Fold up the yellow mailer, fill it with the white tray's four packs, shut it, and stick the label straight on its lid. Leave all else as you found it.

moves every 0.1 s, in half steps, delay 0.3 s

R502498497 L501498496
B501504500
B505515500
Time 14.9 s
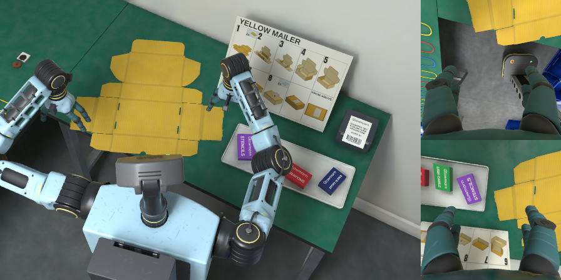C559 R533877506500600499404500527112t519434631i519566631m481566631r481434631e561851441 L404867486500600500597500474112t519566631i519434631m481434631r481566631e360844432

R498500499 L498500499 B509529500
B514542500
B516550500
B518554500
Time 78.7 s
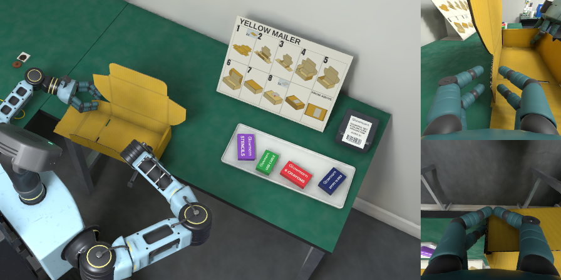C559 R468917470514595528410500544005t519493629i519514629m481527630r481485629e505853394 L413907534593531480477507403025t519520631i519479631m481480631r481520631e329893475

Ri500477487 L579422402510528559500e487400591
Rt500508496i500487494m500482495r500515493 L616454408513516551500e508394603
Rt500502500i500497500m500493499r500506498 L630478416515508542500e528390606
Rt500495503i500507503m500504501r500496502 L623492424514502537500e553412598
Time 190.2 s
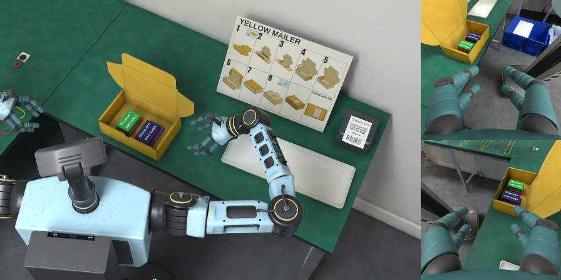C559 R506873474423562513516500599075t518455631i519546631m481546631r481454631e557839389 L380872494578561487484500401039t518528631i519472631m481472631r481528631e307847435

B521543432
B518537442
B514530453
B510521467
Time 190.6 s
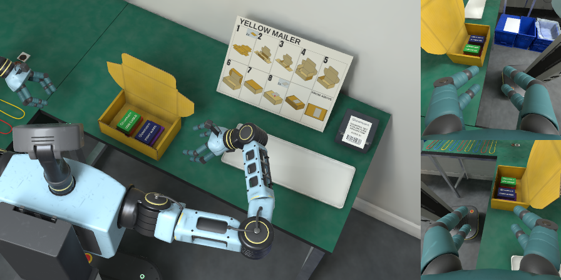C559 R505873469427562529537501593075t518455631i519546631m481546631r481454631e538839375 L386872515573561471463500407039t519528631i519472631m481472631r481528631e303847473

R502500494 B505511481
hold
hold
hold
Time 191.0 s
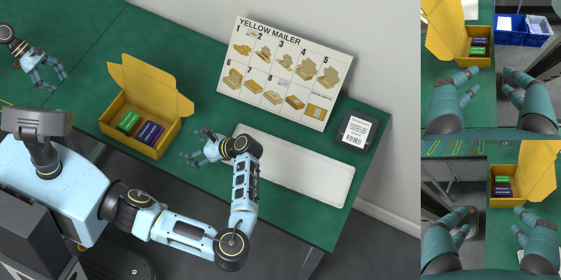C559 R504873466431562538548500588075t518455631i519546631m481546631r481454631e527839369 L392872527569561462452500412039t518528631i519472631m481472631r481528631e304847491

hold
hold
hold
hold
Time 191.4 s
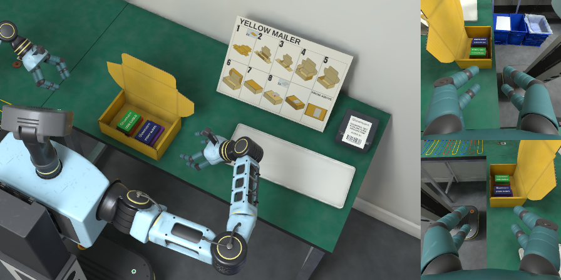C559 R504873465431562538549500587075t518455631i519546631m481546631r481454631e527839369 L393872526569562462451500413039t519528631i519472631m481472631r481528631e304847491

hold
R492476539502500504500t500512500i500488500m500489500r500512500 L541518474509500517500t500494500i500505500m500505500r500495500
R484454582504500508500 L584536449518500535500
R477434620507500511500t500512500i500488500m500489500r500512500 L621552430527500549500t500494500i500505500m500505500
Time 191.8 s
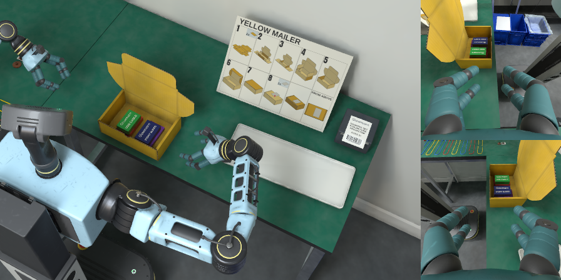C559 R504873465431562538549500587075t518455631i519546631m481546631r481454631e527839369 L392872527569561462451500413039t519528631i519472631m481472631r481528631e304847491

R476426634509500512500t500512500i500488500m500488500r500512500 L639556424531498555500t500497499i500503499m500503499r500497499
R472422639510500513500t500511500i500488500m500488500r500512500 L643554419535498556500t500492497i500512497m500511497r500489497
R471420640510500513500t500501500i500498500m500498500r500502500 L644554414535498556500t500499500i500502500m500502500r500498500
R470420639509500515500t500506499i500490498m500490498r500510498e492516656 L641556415535498556500t500501501
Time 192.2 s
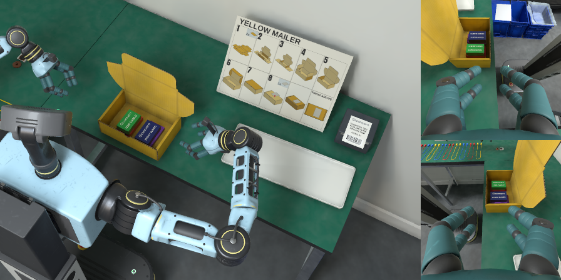C559 R502867477429559538548501588051t518467631i519535631m481535631r481465631e532848384 L404878520557575466451498413029t518522631i519477631m481477631r481523631e313859499

R468424638509502515500t500502499i500497499m500497499r500503499 L634560420535498553500
R461442624509502512500t500508499i500489498m500489498r500511498 L608568434528498542500
R450466606507502508500t500501501i500499501m500498501r500501501 L575576452521500529500
R437494580t500503500i500494499m500494499r500506499 L539582472512500517500
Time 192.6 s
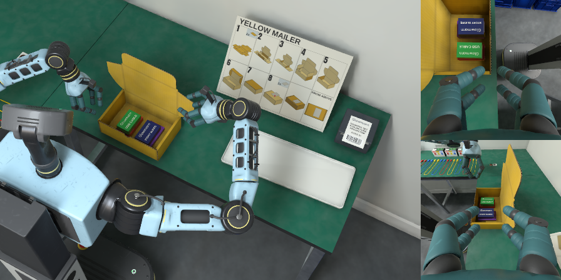C559 R499855499425552540547501588035t518475631i519526631m481526631r481474631e531852408 L425888508531593481451498413023t519520631i519481631m481481631r481520630e342867513

R429516561503502502500t500498501i500502501m500502501r500497501 L515582484
R425530548 L503562492
R429536538i500503501r500497501
R447528525 L498516499
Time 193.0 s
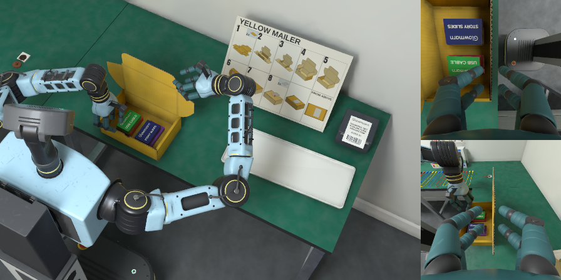C559 R492850515422548541547501588025t518479631i519520630m481520630r481480630e528853422 L437899501515598491452499412025t518521631i519480631m481480631r481521631e356870514

R469518514
hold
hold
hold
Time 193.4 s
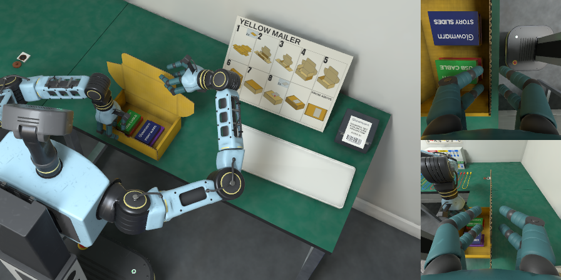C559 R482855521422547542548501588029t518477631i519522631m481522631r481477631e526855426 L437906501515599491452500412025t518521631i519480631m481480631r481521631e356872513

hold
Rt500506500i500495500m500495500r500505500 Lt500494499i500505500m500505500r500496500
L497498498
Rt500506500i500495500m500495500r500505500 L497498498501500498500t500494500r500496500
R498500499500502500500t500506500i500495500m500495500r500505500 Lt500496500i500505500m500505500r500496500
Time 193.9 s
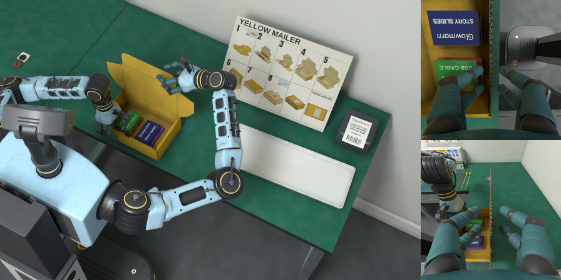C559 R481855521422547542548500588029t518477631i519522631m481523631r481477631e525855426 L437906501515599491452500412025t519521631i519480631m481480631r481521631e355872513

Rt500506500i500495500m500495500r500505500 L497500498t500496500i500505500m500505500r500496500
R498500496504502498500t500506500i500495500m500495500r500505500 Lt500495500r500496500
R492502484530500485500t500506500i500495500m500495500r500505500e514504466 Lt500495500i500505500m500505500r500496500
R484504472559500467500t500506500i500495500m500495500r500505500 Lt500496500i500505500m500505500r500496500
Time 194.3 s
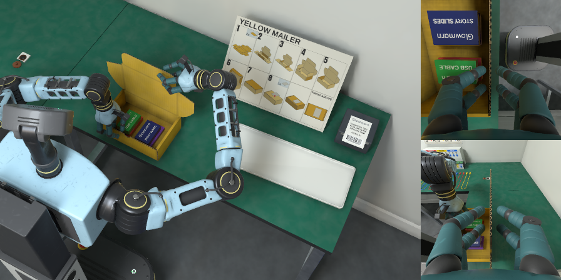C559 R481856521423547543548500587013t518486631i519516631m481516631r481484631e526855426 L437906501515598492452500412011t518513631i519486631m481486631r481515631e355872513

R480510461584500454500t500506500i500495500m500495500r500505500 Lt500495500i500505500r500496500
R476514456596500446500i500495500m500495500r500505500 Lt500495500i500499500m500505500r500496500
R475522457600498444500i500499500m500495500r500501500 L498498496i500499500m500499500r500496500
R477528461603498444500t500501499i500496498m500499499r500503498 Lt500501500r500496501
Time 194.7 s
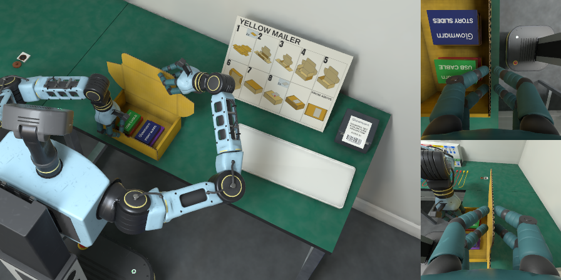C559 R480856520427546551548482586003t518492631i519511631m481511631r481488631e528857418 L437906501515598492452500412002t518508631i519490631m481490631r481512631e355872513

R479536468603498444500t500506497i500486494m500492496r500512495e499532408 Lt500498499i500503499m500503499r500499500
R481542472604498442500t500513493i500472487m500482490r500524488 Lt500491496i500515494m500517493r500489495
R483546479604498442500t500519489i500460478m500473483r500534480 Lt500483491i500526486m500528485r500478486
R488550486604500442500t500515490i500461477m500474482r500534479 Lt500479487i500533479m500534478r500472480
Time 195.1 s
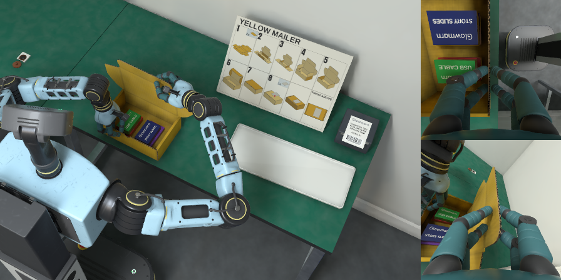C559 R478859514439533572535430562006t518496631i519518634m481507631r481486632e530862402 L436906500515598492452500412002t518506631i519488632m481489632r481507631e355872513

R494552495604500442500i500463477m500473481 Lt500479487i500531479r500473481
R500556503604504442500r500531480 Li500531480m500532479r500474482
R507558511603504444500r500530481
R512556514599506448500i500464478m500473481
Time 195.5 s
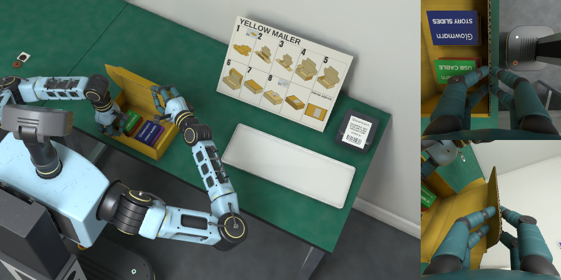C559 R475864511444507582508401514000t519501628i519514633m481504629r481491631e525874392 L437906500515598492452500412000t518504630i519491631m481492631r481505630e355872513

R509544512574506461500
Ri500465479r500528483
R503518502
R502510501503502500500t500516490i500466479m500470480r500525484
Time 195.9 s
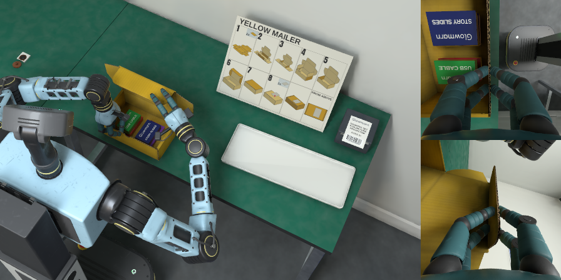C559 R476871512442480579479410462000t519501628i519513632m481506630r481493630e500900395 L437906500516598492452501412000t519504630i519491631m481492631r481505630e355872513

R500500497480500512500e530484485
R496490492456500524500
R493474489426500539500
R491466488412500548500
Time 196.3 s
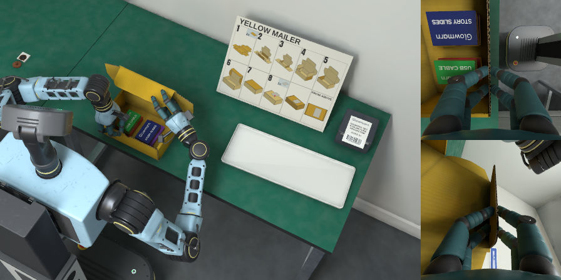C559 R476872513442474577473417451000t519500628i519513632m481507630r481494630e497903396 L437906500516598492452501412000t519504630i519491631m481492631r481505630e355872513

R495472491427500542500e632364481
R498482493453502527500i500466480m500469478e580404492
Re537452496
R500498497
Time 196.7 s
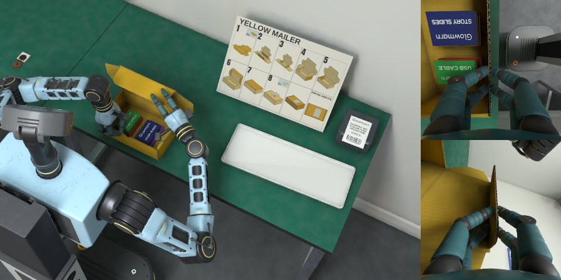C559 R476869512444491583489402482000t519500628i519513632m481507630r481494630e516887392 L437906500515598492452501412000t519504630i519491631m481492631r481505630e355872513

hold
hold
R500502500499500502500
hold
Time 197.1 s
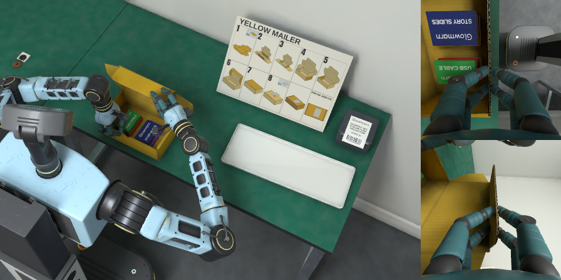C559 R475867511446498584498400496000t519500628i519513632m481507630r481494630e521880391 L437906501516598492452501412000t519504630i519491631m481492631r481505630e355872513

hold
R501488498469500517500t500512493i500474487m500476485r500519489 Lt500485492i500524486m500525485r500480488
R507474495442500531500t500504498i500491497m500491496r500507497 L498494499t500495497i500509496m500509496r500493496
R519462482429500538500t500499500i500501500m500501500r500499500 L498468499t500501500i500499500m500499500r500501500
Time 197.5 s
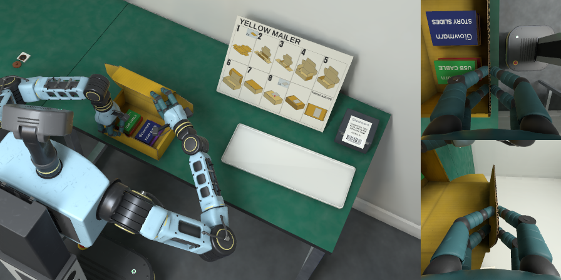C559 R475867511445498584498400496000t519500628i519513632m481507630r481494630e521881391 L437906501515598492452501412000t519504630i519491631m481492631r481505630e355872513

R534458466433502537500t500497500i500503500m500503500r500497500 L495440503498500499500t500503500i500497500m500497500r500503500
R550458446448502528500t500495500i500505500m500505500r500496500 L482416519497500495500t500504500i500495500m500495500r500504500
R558460429458502521500t500483501i500515498m500518500r500483499 L469408539493500487500t500516499i500483499m500484499r500518500
R567470428455504518500t500477502i500515498r500480499 L447410570489500479500t500519500i500485500m500483499r500518501
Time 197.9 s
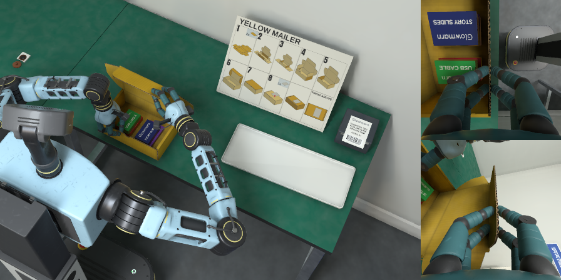C559 R478863510444513582514404525001t519498629i519515633m481509630r481491631e529866391 L436903501515598492452500412001t519507631i519490631m481490632r481507630e355871513

R571482436444506520500t500481502i500508499m500513501r500486500 L429416597484500472500m500488500
R574496454426510520500t500490501i500501499r500494500 L416422617480500467500e391468486
R579510473409514522500i500498500e509486530 L411424626480500464500t500502500m500499500
R582522499395516524500m500501500e512518588 L415424631481500462500
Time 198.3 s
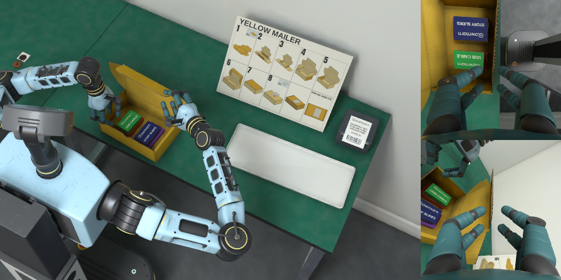C559 R487859499444527578525416547034t519477631i519528631m481524631r481474631e530853381 L431889509524596487452500412033t519524631i519475631m481475631r481523631e347867514

R584530526387520523500e510528643 L426426630481500462500
R578536553386520525500e501520684 L460434629481500462500
R567538570391518522500e485504704 L496444624482500465500
R543528559419512515500 L531452619485500468500
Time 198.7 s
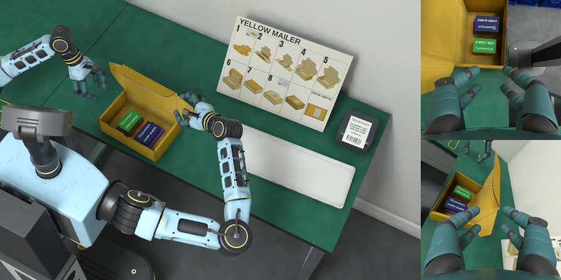C559 R500862497443554562539452579036t519474631i519526631m481526631r481474631e532853389 L419877528541588477452500413036t519526631i519474631m481474631r481525631e334862512

L551462606487500472500
R506506512477504500500 L544472573490500480500
R500500500 L529484538
hold
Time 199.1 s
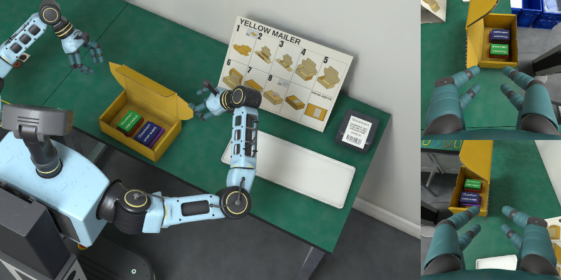C559 R509867505440571536548497588036t519474631i519526631m481526631r481474631e530854414 L421869547556577468451500413036t519526631i519474631m481474631r481526631e341860515

L505498504501498498500
hold
hold
hold
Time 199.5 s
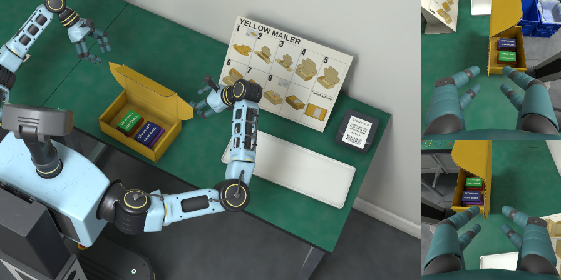C559 R509867505441573533549500587036t519474631i519526631m481526631r481474631e530853416 L424867552560573467451500413036t519526631i519474631m481474631r481526631e347859517

hold
R486512499502502501500t500505500i500495500m500495500r500504500 L511512493500502500500t500496500i500505500m500505500r500495500
R474524500500504500500 L523524487500504500500
R466536501500506500500t500505500i500495500m500495500r500504500 L536538483500506500500t500496500i500505500m500505500
R460540502500508500500t500505500i500495500m500495500r500504500 L542542479500506500500t500496500i500505500m500505500r500495500
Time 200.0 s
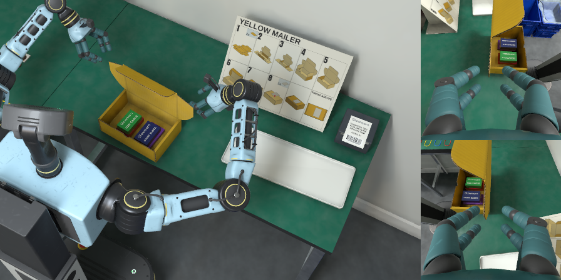C559 R509867506441573534549500587034t519475631i519526631m481526631r481474631e530853416 L425867552560573467451500413035t519526631i519474631m481475631r481525631e347859517

R462540500500508500500t500505500i500495500m500495500r500504500 L542542479500506500500t500496500i500505500m500505500r500495500
R464536500502508501500t500505500i500495500m500495500r500504500 L536538480500506500500t500496500i500505500m500505500
R470530499t500505500i500495500m500495500r500504500 L530530485t500496500i500505500m500505500r500495500
R479522501502504501500t500505500i500495500m500495500r500504500 L521522489t500496500i500505500m500505500r500496500
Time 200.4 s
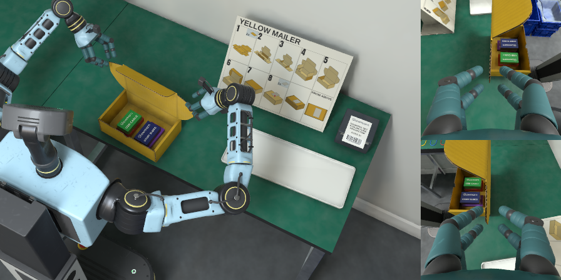C559 R503873506442573536552500585021t519482631i519519631m481519631r481479631e530856413 L430873550558573465449500414024t519520631i519481631m481481631r481519631e350861516

R487512500t500505500i500495500m500495500r500504500 L512512491500502500500t500496500i500505500m500505500r500496500
R491506498500504500500t500505500i500495500m500495500r500504500 L505506494500500500500t500496500i500505500m500505500r500495500
R492502494500516500500t500505500i500495500m500495500r500504500 L497502490501486498500t500496500i500505500m500505500
R490500487500530500500t500505500i500495500m500495500r500504500 L493500487501470498500t500496500i500505500m500505500r500495500
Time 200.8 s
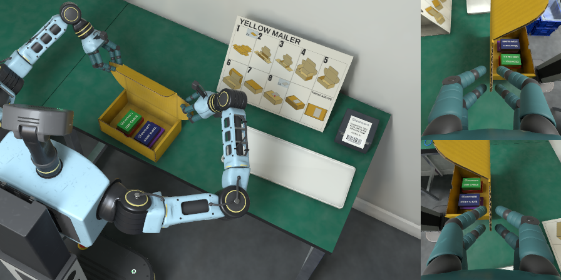C559 R500877507443573538554499584010t519488631i519514631m481514631r481484631e530858412 L435877548558573464447500415013t519515631i519486631m481486631r481514631e352863516

R485498480500546500500t500505500i500495500m500495500r500499500 L489498479500452500500t500496500i500505500m500505500r500495500
R480498477500558500500t500500499i500495500m500500499 L488498473500440500500t500496500i500505500m500505500
R475498477500568500500t500504498i500495498m500493497r500504499 L489498466500430500500t500496500i500504500m500500499r500495500
R470498477500576503500t500513494i500483491m500480490r500518493 L491498463498422499500t500497499i500505498m500508497r500495498
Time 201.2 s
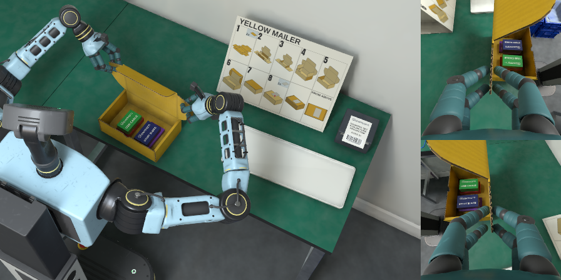C559 R499878506448573544564500577001t519492632i519509631m481510632r481487631e531858407 L434878547562573471457500410003t519511631i519492631m481491631r481509631e347865515

R466498478500580503500t500520489i500474483m500469481r500529485 L497498459498416499500t500489494i500516491m500521489r500484491
R464498482500584503500t500523487i500472481m500467479r500528483 L501498457500414497500t500483490i500527482m500533479r500475483
R460498486502584501500i500472481r500522486 L505498458500414497500t500480488i500529479m500535476r500473481
R462498490502584501500m500470480e498506539 L509498459500414497500t500481490i500528481
